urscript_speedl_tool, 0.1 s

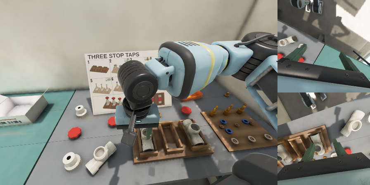R -4 333 195, 0 100 0, -100 0 -6, 57. L -320 250 12, 0 100 0, -93 0 -37, 110. Base. Camera 1246, 0 62 78, 100 0 0

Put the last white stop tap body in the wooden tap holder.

speedl(in_tool([0.047, 0.220, 0.001, -0.03, 0.00, 0.31]), a=5) # right
rq_move(122) # right
speedl(in_tool([0.000, 0.000, 0.000, 0.00, 0.00, 0.00]), a=5) # left
rq_move(0) # left
set_base([0.000, 0.000, 0.00])
